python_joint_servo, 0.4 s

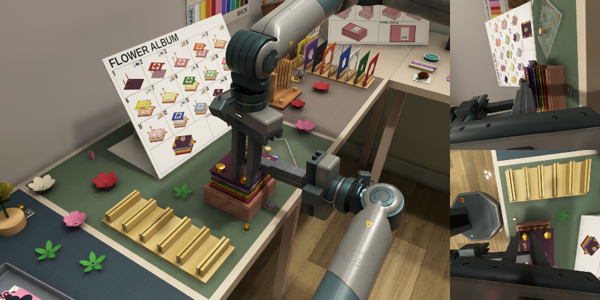R joints 95 17 -105 101 -87 76 7, 562 -18 102, 0 0 -100, 97 -25 0, 26. L joints 29 8 -79 115 -51 -89 -20, 558 -75 97, 99 -6 -11, -11 -1 -99, 0. Torso joints 695. Base. Camera 252 536 631, 44 -68 -59, -83 -56 2
right.servo_j([1.666, 0.304, -1.830, 1.768, -1.523, 1.330, 0.123])
right.gripper.move(0.026)
left.servo_j([0.502, 0.140, -1.385, 2.014, -0.890, -1.546, -0.342])
left.gripper.move(0.000)
torso.move(0.695)
base.move(0.000, 0.000, 0.000)

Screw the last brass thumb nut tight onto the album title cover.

right.servo_j([1.659, 0.304, -1.820, 1.765, -1.530, 1.341, -0.597])
left.servo_j([0.500, 0.140, -1.382, 2.013, -0.875, -1.549, -0.346])
